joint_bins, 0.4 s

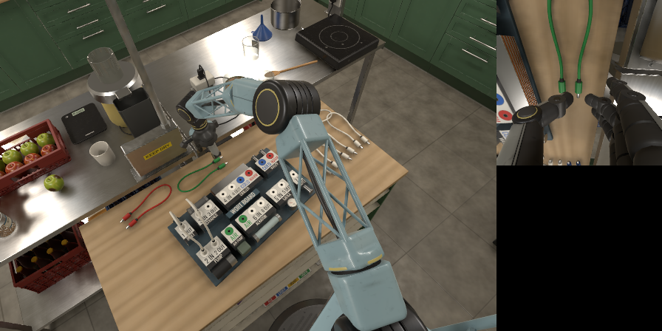R joints 34 66 30 69 -41 56 20, 850 -276 81, -3 -8 -100, 97 -25 -1, 19, tips 0 -22 176, 30 58 190, 0 20 178, -30 36 186. Torso joints 654. Base. Camera 194 151 1087, 40 -38 -83, -76 -65 -7

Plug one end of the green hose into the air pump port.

127 133 125 127 127 122 129 31 128 128 128 128 122 128 128 128 128 128 123 125 128 128 128 128
